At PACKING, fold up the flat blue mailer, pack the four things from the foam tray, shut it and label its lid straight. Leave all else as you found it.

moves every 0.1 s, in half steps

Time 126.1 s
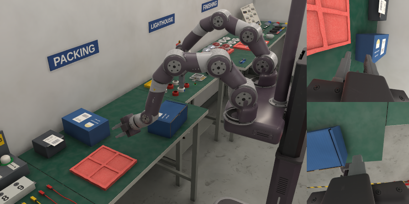C528 R532686640500600500549500587000e578582615 L442698540426557536461421547032e515600515

L425520476536500516500
L425520476536502514500
L427520477536504512500
L432518476533504509500
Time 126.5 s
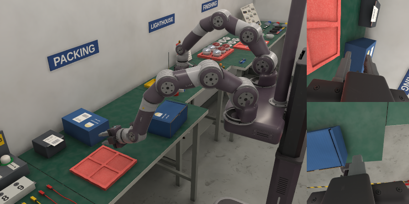C528 R532686640500600500549500587000e578582615 L426703535423539550469408525032e507618506

L459512483521502506500
hold
hold
L504496503
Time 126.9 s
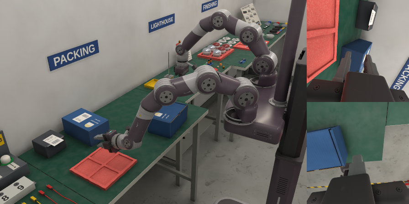C528 R532686640500600500549500587000e578582615 L423704533422534553471406519032e505626503

hold
hold
B503502500
B513507500
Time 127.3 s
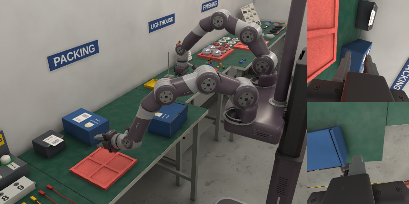C528 R531686640500600500549500587000e578583615 L422704533422534552472406519032e504626503

B527514500
B540521500
B548526500
B552528500
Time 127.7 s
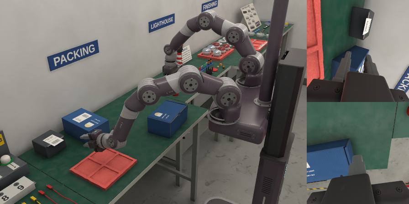C528 R512686641500600500549500587000e561583616 L402704535422535552471406519032e488626504

B549526500
B543522501
B532516501
R512496500 B518510500
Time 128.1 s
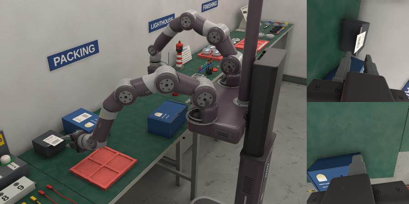C528 R492686642500600500549500587000e541582617 L383705536422535552471406519032e468625505

hold
hold
hold
hold
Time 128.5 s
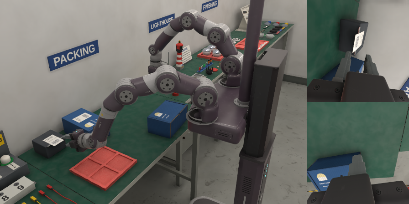C528 R494686642500600500549500587000e540582617 L384703535422534552472406519032e466625505

hold
hold
hold
L504494499
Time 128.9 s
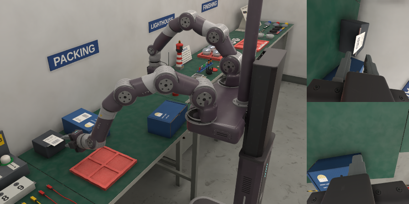C528 R493686642500600500549500587000e539583617 L383704536422534552471406519032e466626505

hold
hold
L472510517
L447520530500498500500
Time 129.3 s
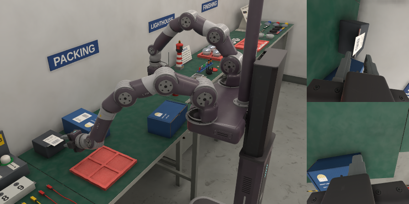C528 R493686642500600500549500587000e539583617 L380706538422534553471406519032e465628506

L446522532
L460514526500498502500
L476506516
L488502508
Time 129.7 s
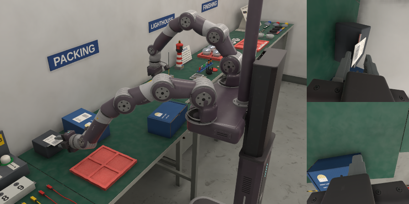C528 R493686642500600500549500587000e539582617 L371709542422534552472406519032e464638510

L497498504
hold
hold
L502498500500500500468
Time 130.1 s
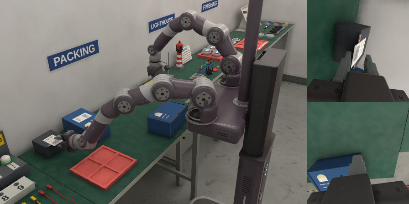C528 R493686642500600500549500587000e539582617 L371709542421534552472406519032e464639510

hold
hold
hold
hold
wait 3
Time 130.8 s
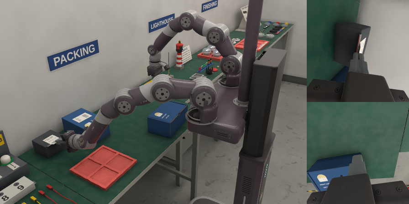C528 R493686642500600500549500587000e539582617 L371709542421534552471406519000e464639510

hold
hold
L504494503
hold
hold
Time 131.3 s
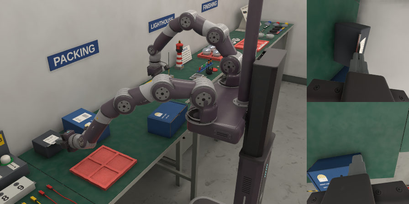C528 R493686642500600500549500587000e539582617 L371709543421534552471406519000e464638510

hold
L513494497
L520494490
L523492486
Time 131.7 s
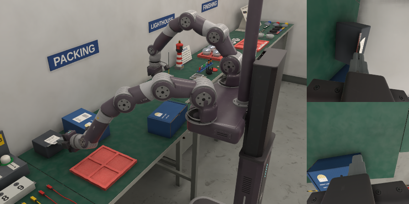C528 R493686642500600500549500587000e539582617 L373709541421534552472406519000e464637509

L523490486
L535488479
L547486471
L554484466
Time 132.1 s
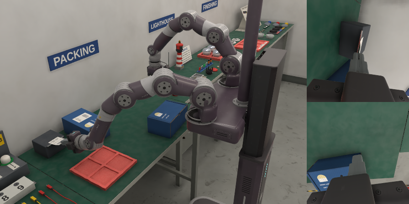C528 R493686642500600500549500587000e539582617 L381706537421534551471406519000e465630507

L552474468
L547458471
L540444476
L526456485
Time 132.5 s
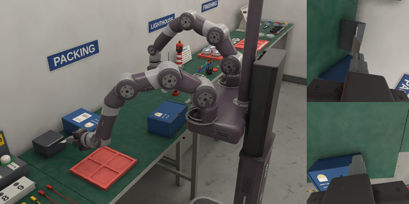C528 R493686642500600500549500587000e539583617 L390698530421534551472406519000e468619503

hold
hold
hold
hold
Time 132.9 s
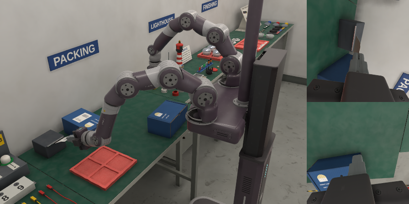C528 R493686642500600500549500587000e539583617 L390697530421534551471406519000e468616502

B499500500
B492496500
B480490500
B466483500
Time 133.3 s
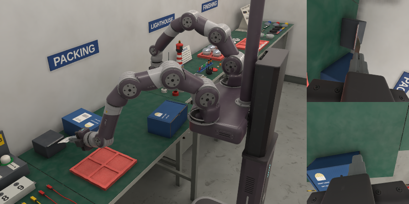C528 R497687642501600500549500587000e543582617 L395698530422535551471406519000e472616501

B455477500
B449474500
B448474500
B454477500
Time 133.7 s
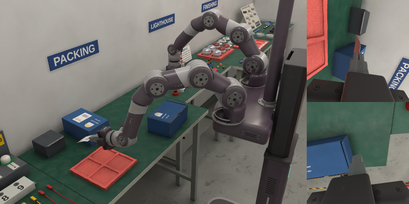C528 R523686640500600500549500587000e566582615 L420696528421534551472406519000e495616500

B462481500
B476488500
hold
hold
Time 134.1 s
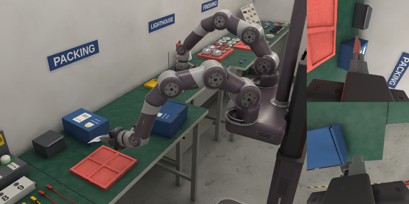C528 R532686639499600500549500587000e578583614 L430696527421534551472406519000e507617499

hold
hold
hold
hold
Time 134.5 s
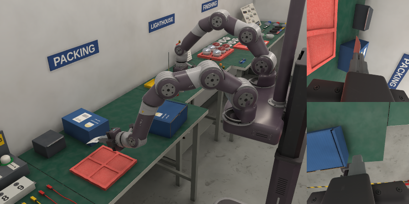C528 R531686639500600500549500587000e577582614 L428697527421534551472406519000e507616499

hold
hold
L506496501
L538482504
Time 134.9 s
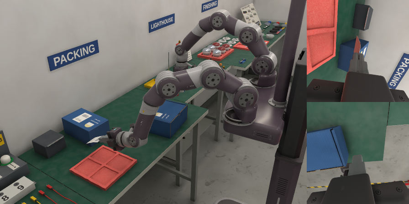C528 R531686639500600500549500587000e577583614 L429697527421534551471406519000e507616499

L571466511
L581464541500498500500
L574470575
L571482590
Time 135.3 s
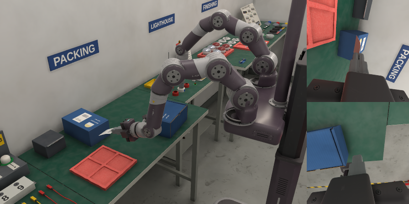C528 R531686639500600500549500587000e577583614 L445690537421534550471406519000e512606505

L578490590502500500500
L583496582
L585498581502498500500
L586500579
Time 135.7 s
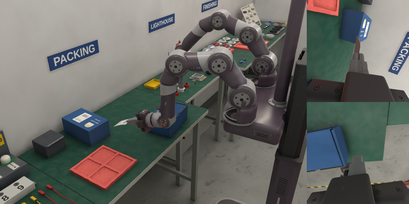C528 R531686639500600500549500587000e577583614 L461690554420534549471406518000e518602520

L586500579
L588502579
L584502579502498500500
L586502577
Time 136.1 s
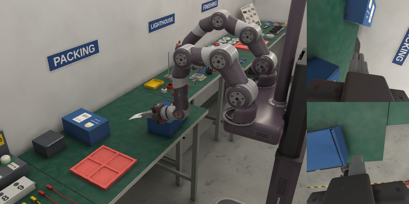C528 R531686639500600500549500587000e577583614 L479691571419534548471406518000e528602538

L586500577
L586500577500500500500
L586502577
L586502577500498498500
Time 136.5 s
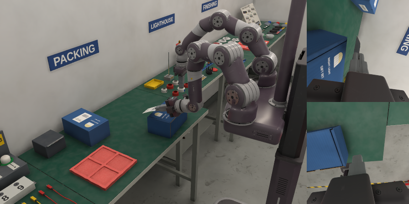C528 R531686639500600500549500587000e577583614 L497691587419534547471406518000e544603554

L586502577
L586502577500498500500
L585502575
L585500575
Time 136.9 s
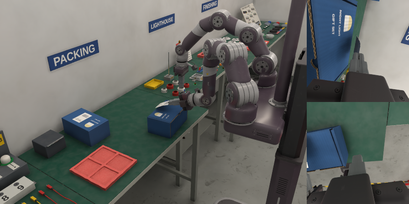C528 R531686639500600500549500587000e577583614 L512692601418534546471406517000e563604565

L578500569
L550500543500500498500
L520498514
L502498498
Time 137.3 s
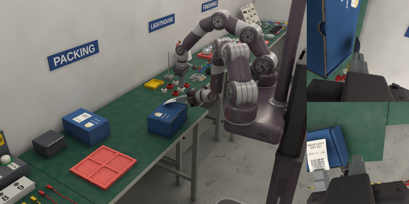C528 R531686639500600500549500587000e577583614 L523692611418535546470406517000e572605569

hold
hold
hold
L498498498
